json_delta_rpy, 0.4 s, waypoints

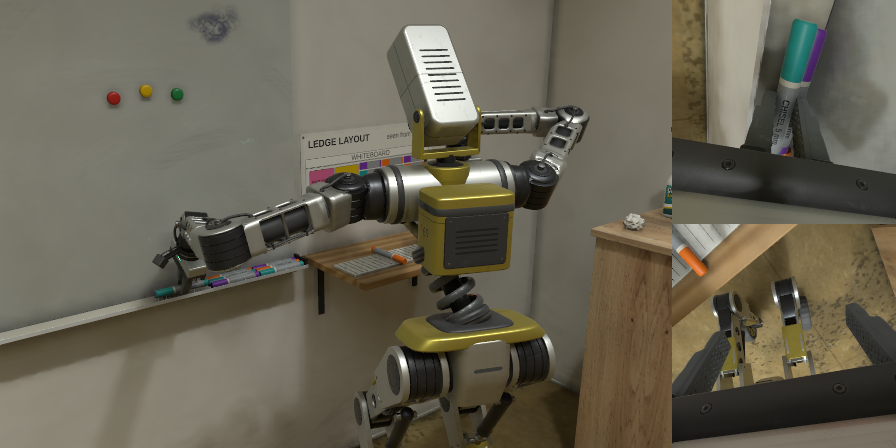R 280 -140 184, 0 0 -100, 0 -100 0, 110. L 307 575 16, 46 18 -87, 80 33 50, 17. Base. Camera -1252 564 608, 93 -23 -28, -24 -97 -1

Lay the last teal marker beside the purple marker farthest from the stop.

{"right": {"position": {"x": -0.1, "y": 0.0, "z": 0.2}}, "left": {"position": {"x": 4.6, "y": -0.7, "z": -0.2}, "rotation": {"roll": 0.5, "pitch": 0.2, "yaw": 0.0}, "grip": 0.29}}
